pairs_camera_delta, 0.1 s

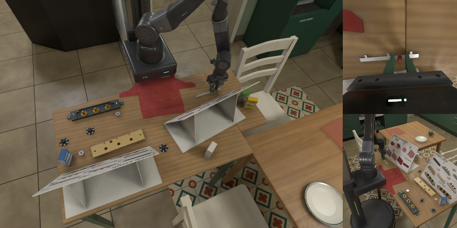R 253 -148 1233, -4 54 84, 91 -32 25, 27. Base. Camera 1770, 4 -54 -84

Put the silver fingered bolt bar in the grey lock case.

position x=+0 y=+0 z=+0 grip=-27
